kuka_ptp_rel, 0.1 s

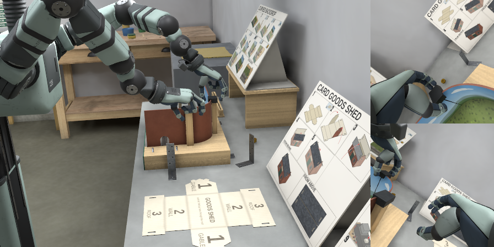R joints 140 25 21 126 11 40 -6, 544 -142 189, 36 28 -89, 93 -9 34, 44, tips 13 11 105, 20 67 106, 5 67 105, -8 33 55. L joints 111 12 66 76 58 8 -25, 627 51 175, 0 -4 -100, -100 3 0, 43, tips 12 -11 104, 20 -67 105, 5 -68 106, -8 -34 55. Torso joints 782. Base. Camera 490 -1288 590, 3 94 -35, 100 -5 -5

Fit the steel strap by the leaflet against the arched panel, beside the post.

R: GRIP(44.3)
L: PTP_REL {A1 0.29, A2 0.06, A3 0.07, A4 0.09, A5 0.19, A6 -0.20, A7 0.03}
L: GRIP(43.6)
